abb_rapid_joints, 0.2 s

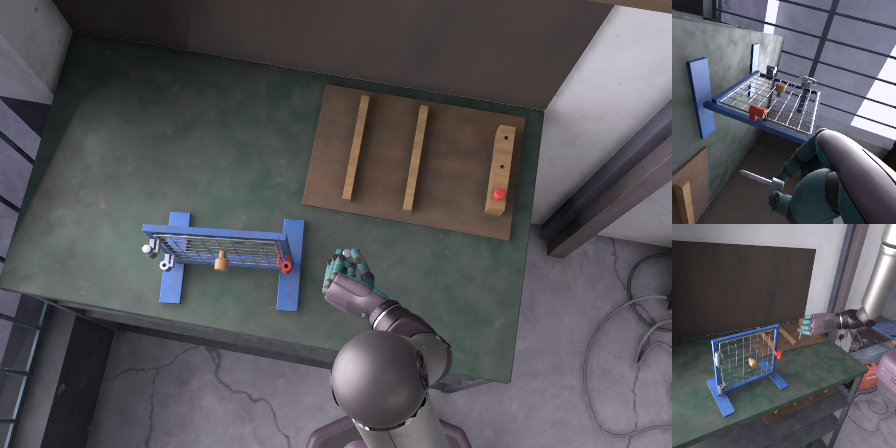R joints -49 41 -24 136 -36 -75 -58, 410 284 1027, 84 34 -42, -38 92 0, 3, tips 15 34 124, 16 58 126, 6 45 63, -10 43 56, -22 42 51. Torso joints 784. Base. Camera 153 200 2282, 23 9 -97, 36 -93 0
MoveAbsJ [-49.5,40.8,-24.4,136.4,-35.8,-74.6,-57.8], vmax, fine, tool0;
g_MoveTo 2.7;
Set_thumb [15.4,33.6,124.2];
Set_index [16.0,57.5,125.6];
Set_middle [6.4,45.1,62.9];
Set_ring [-9.9,42.6,56.0];
Set_little [-21.9,41.7,51.0];
Set_torso [784.3];
Set_base [0.0,0.0,0.0];

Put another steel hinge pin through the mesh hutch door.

MoveAbsJ [-59.3,40.6,-18.3,138.6,-22.6,-72.7,-61.7], vmax, fine, tool0;
g_MoveTo 0.0;
Set_thumb [17.0,45.5,120.4];
Set_index [17.9,45.5,121.5];
Set_middle [6.4,45.1,62.8];
Set_ring [-10.0,42.9,55.9];
Set_little [-21.6,41.7,50.9];
Set_base [-0.2,-0.2,0.0];
